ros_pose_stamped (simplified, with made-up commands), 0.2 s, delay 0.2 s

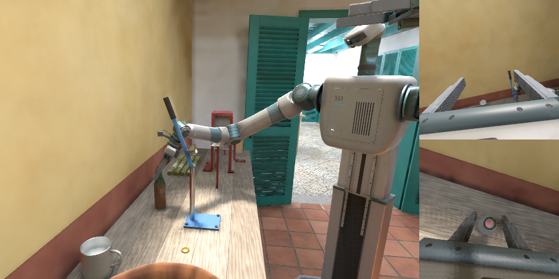R 653 -662 186, 40 -28 -87, -58 -82 0, 64. L 453 82 812, 60 -80 -8, -80 -60 1, 128. Camera 1174 420 640, -60 -76 -23, -79 62 2
right_pose: {position: {x: 0.6530, y: -0.6617, z: 0.1855}, orientation: {x: 0.922, y: -0.292, z: 0.241, w: 0.078}}
right_gripper: {position: 0.0635}
left_pose: {position: {x: 0.4531, y: 0.0819, z: 0.8116}, orientation: {x: 0.659, y: -0.327, z: 0.604, w: 0.307}}
left_gripper: {position: 0.1280}

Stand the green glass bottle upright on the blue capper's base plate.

right_pose: {position: {x: 0.6530, y: -0.6615, z: 0.1855}, orientation: {x: 0.922, y: -0.292, z: 0.242, w: 0.078}}
right_gripper: {position: 0.0236}
left_pose: {position: {x: 0.4532, y: 0.0820, z: 0.8115}, orientation: {x: 0.658, y: -0.327, z: 0.605, w: 0.307}}
